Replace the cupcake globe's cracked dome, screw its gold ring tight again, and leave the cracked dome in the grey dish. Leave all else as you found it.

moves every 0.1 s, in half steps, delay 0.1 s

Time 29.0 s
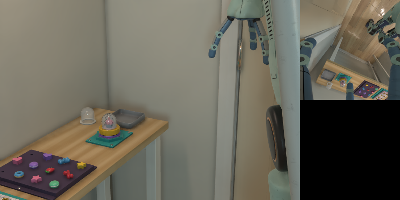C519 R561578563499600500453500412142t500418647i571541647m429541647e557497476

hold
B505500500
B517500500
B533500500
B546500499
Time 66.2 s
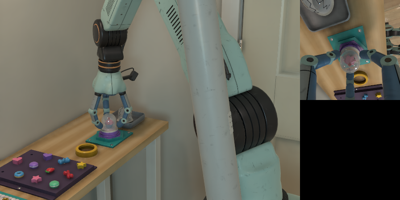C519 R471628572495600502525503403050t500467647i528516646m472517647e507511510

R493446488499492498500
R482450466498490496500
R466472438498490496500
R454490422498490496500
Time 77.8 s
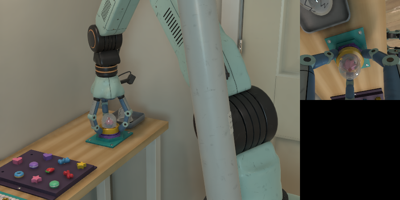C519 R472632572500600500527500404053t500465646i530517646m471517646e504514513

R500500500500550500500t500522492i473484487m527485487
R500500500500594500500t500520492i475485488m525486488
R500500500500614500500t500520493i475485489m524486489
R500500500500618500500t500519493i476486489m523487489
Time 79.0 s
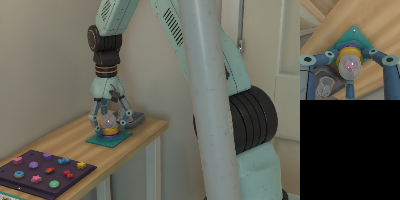C519 R472633572500600500405500531051t500466646i529517646m472517646e504514513

R500500500500618500500
R499500498500618500500
R499500498500618500500
R500500500502618499500
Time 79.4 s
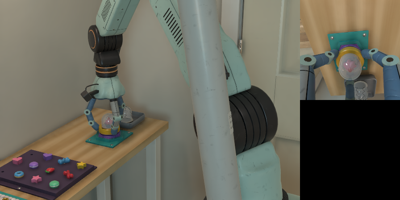C519 R472633572500600500466500594051t500466646i529517646m472517646e504514513

R500500500502620499500
R500500500500620500500
R500500500500618500500
R500500500500620500500
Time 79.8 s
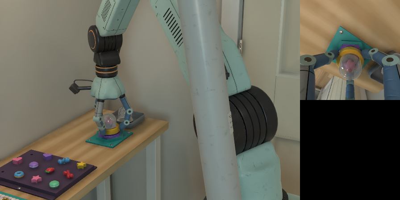C519 R472633572500600500552500586051t500466646i529517646m472517646e504514513

R500500500502620499500
R500500500502618499500
R500500500500618500500
R500500500500618500500t500514496i482489493m517490494
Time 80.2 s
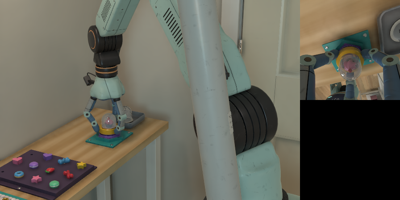C519 R472633572500600500599500512051t500466646i529517646m472517646e504514513

R500500500502616499500t500505499i494496499m506497499
R500500500502610499500t500499500i501501500m499501500
R500500500500570500500t500497500i503502500m498501500
R500500500500516500500t500497500m497501500
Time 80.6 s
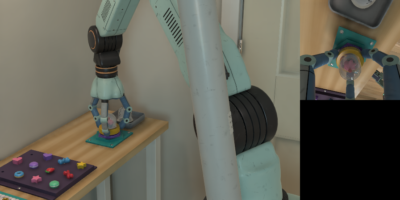C519 R472633572500600500573500432054t500465646i530517646m471518647e504514513

R500500500500456500500
R500500500500412500500
R500500500500394500500i501501500m498501500
R500500500500388500500t500499500
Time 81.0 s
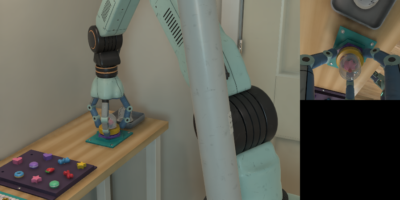C519 R472633572500600500587500451059t500462646i532519646m468519646e504514513

R500500500498388501500i501501500m498501500
R500500500498390501500
R500502500500390500500
R500500500500388500500i501500500
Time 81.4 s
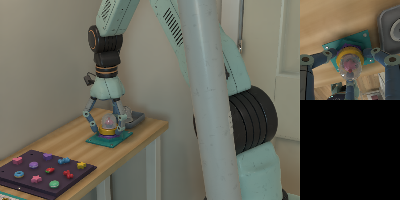C519 R471633572500600500595500532062t500461646i533520646m466520646e504514513

R500500500500390500500
R500500500500390500500
R500500500498390501500
R500500500498388501500
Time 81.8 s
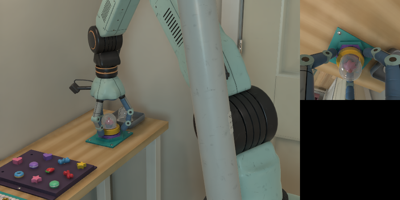C519 R472633572500600500539500592062t500461646i534520646m466520646e504514513

R500500500500392500500
R500500500500392500500
R500500500500390500500
R500500500500390500500
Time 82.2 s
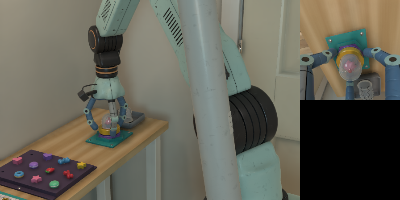C519 R471633572500600500458500591062t500461646i534520646m466520646e504514513

R500500500500390500500
R500500500499390498500
R500500500499388498500
R500500500498390501500
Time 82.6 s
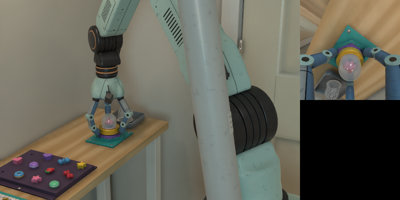C519 R472633572500600500404500529062t500461646i534520646m466520646e504514513

R500500500498388501500
R500500500500388500500
R500500500500390500500
R500500500500390500500
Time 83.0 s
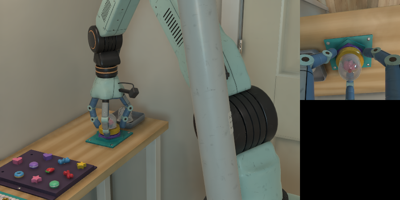C519 R472633572500600500415500447062t500461646i534520646m466520646e504514513

R500500500500392500500
R500500500500398500500t500504500i496498500m504498500
R500500500500426500500
R500500500500462500500t500504500m504498500
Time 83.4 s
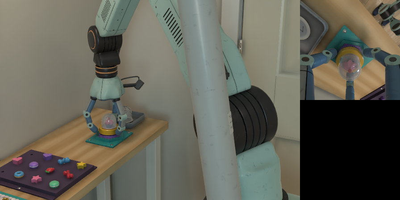C519 R471633572500600500480500402061t500462646i534519646m467519646e504514513

R500500500500486500500t500499500i496498500m504498500
Rt500499500m499500500
Rt500505499i495497499m505497499
Rt500516496i483490494m518490494
R500500500500508500500t500524492i472484487m529484487
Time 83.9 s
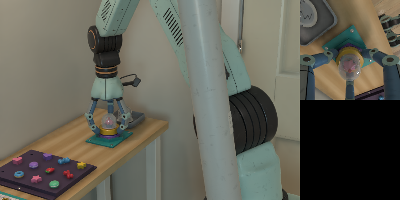C519 R472633572500600500497500400055t500464646i530517646m469518647e504514513

R500500500500544500500t500525490i470483484m530482484
R500500500500582500500t500522491i472484486m528483486
R500500500500600500500t500521492i474486488m525484487
R500500500500604500500t500519493i476487489m524484488
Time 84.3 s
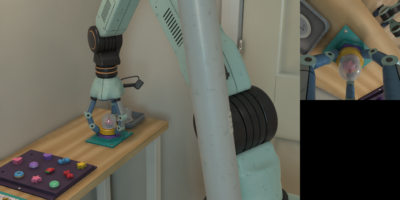C519 R472633572500600500466500406051t500466646i529516646m471517646e504514513

R500500500500606500500m524485489
R500500500500606500500m523485489
R500500500500602500500
R500500500500604500500t500518494i477488490
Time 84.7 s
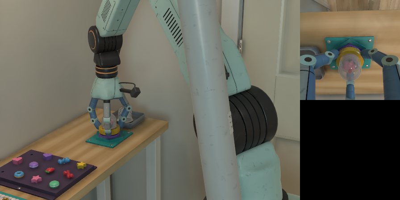C519 R472633572500600500409500458051t500466646i529516646m471517646e504514513

R500500500502604499500
R500500500502604499500
R500500500500604500500
R500500500500602500500
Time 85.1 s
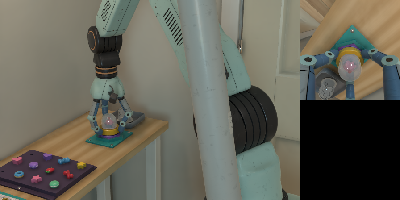C519 R471633572500600500407500536051t500466646i529517646m471517646e504514513

R500500500500604500500
R500500500500602500500
R500500500500604500500
R500500500500604500500
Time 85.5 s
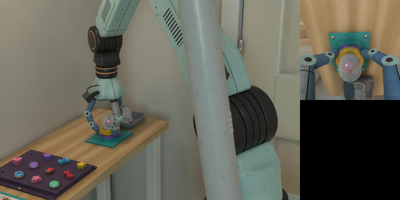C519 R471633572500600500459500591051t500466646i529517646m471517646e504514514

R500500500500604500500m522485490
R500500500502604499500
R500500500502604499500
R500500500500604500500
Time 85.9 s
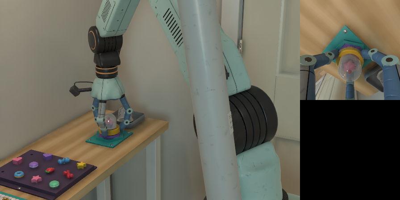C519 R471633572500600500536500593051t500466646i529517646m471517646e504514514

R500500500500604500500
R499500498500600500500
R499500498500586500500
R500500500500574500500
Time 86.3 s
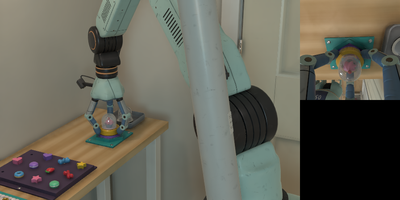C519 R471633572500600500591500542051t500466646i528517646m471517646e504514514

R500500500500566500500
R499500498502564499500
R500500500502562499500i476490490
R500500500500560500500
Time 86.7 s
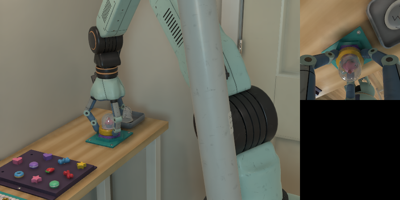C519 R472633572500600500600500491051t500466646i530515646m472519646e504514513

R500500500500546500500i473494490m519481490
R500500500500486500500i472496490m517478490
Ri471498490m515475490
hold
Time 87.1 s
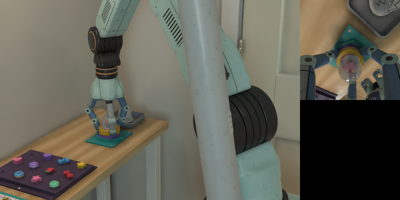C519 R472633572500600501596500471051t500467646i531513646m474521646e504514513

hold
Ri475496491m520479490
R500500500500500500500
hold
R499500498
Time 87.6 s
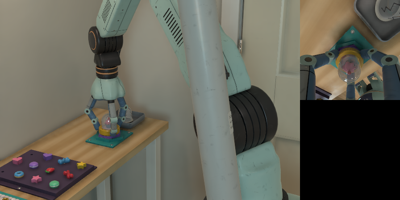C519 R472633573500600501597500476051t500467646i528515646m471519646e504514514

Rm520478489
R500500500500500500500
hold
Ri475497491m520478489
hold
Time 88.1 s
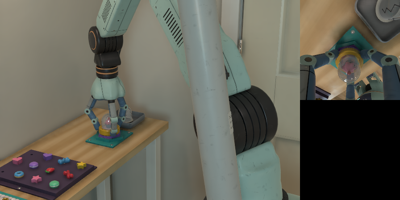C519 R472633573500600500597500478051t500467646i527516646m470519646e504514514

Rt500515495i479496492m518481491
R499500498500504500500t500506498i491499497m508492497
R498500496t500499500i501500500m499500500
R498492496499504498500t500497500i502501500m498501500
R500480496t500495500i503503500m496501500
R499458498500502500500t500486500i513509500m487506500
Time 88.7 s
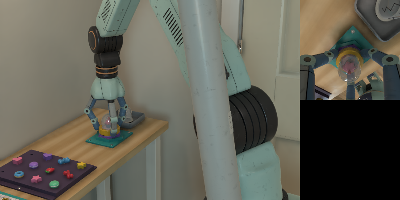C519 R472633573500600500597500476055t500464646i530516646m469520647e504514513

R501440497t500486500i516510500
R507426495i511507500m491504500
R516416491t500497500i504503500m497501500
R535420481
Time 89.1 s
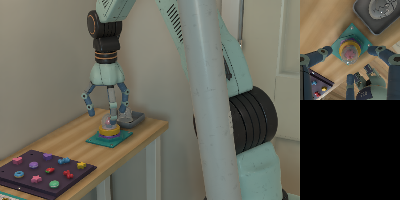C519 R472621572500600500597500475084t500450646i544525646m457525647e507509508

R555434471
R565446464
R565456464
R553470471
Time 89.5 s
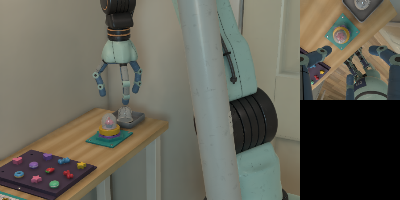C519 R483605566500600501597501475085t500450646i544526646m457525647e516501496

R537482480
R520492490
hold
R500500500
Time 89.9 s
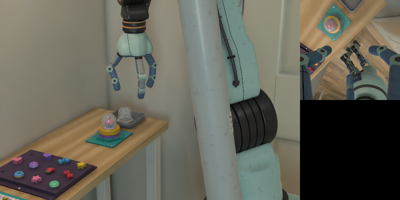C519 R491600561500600500597500475085t500450646i544526646m457525647e521497489

hold
hold
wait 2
R499500503
hold
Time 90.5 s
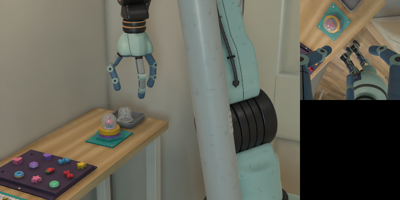C519 R491600561500600500597500475085t500450646i544526646m457525647e521497489

hold
hold
hold
hold
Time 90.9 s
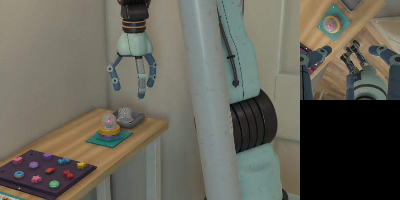C519 R491600562500600500597500475085t500450646i544526646m457525647e521498489

hold
hold
hold
hold
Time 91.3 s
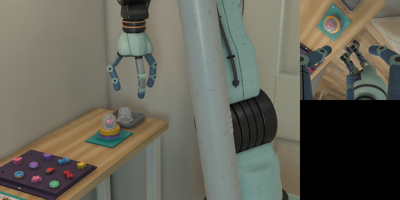C519 R491600562500600500597500475085t500450646i544526646m457525647e521498489

done
